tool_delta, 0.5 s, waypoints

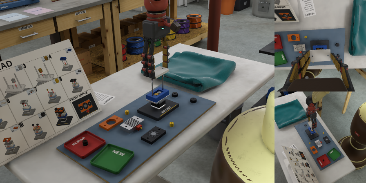R 47 452 1011, -1 100 0, 67 0 74, 77. Camera 631, -3 47 88, 100 6 0

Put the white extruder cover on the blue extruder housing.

R499498506500500500494
